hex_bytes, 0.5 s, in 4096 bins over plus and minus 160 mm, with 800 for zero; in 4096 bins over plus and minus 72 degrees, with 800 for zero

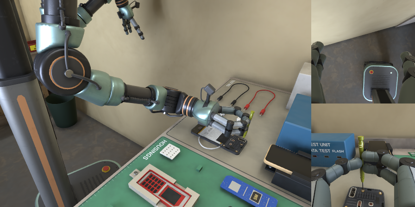R 243 319 431, 86 2 -51, -51 -2 -86, 0, tips 0 -10 130, 12 6 131, -12 6 131. L -106 238 1104, 31 93 21, 55 0 -84, 126, tips 0 75 145, 12 -74 147, -12 -74 147. Base. Camera 398, 0 51 86, 100 0 0

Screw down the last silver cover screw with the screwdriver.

80A8107FA5D87F2818FFF8008008008008008008008008008067FE807800800800000800800800800800800800800800800800800
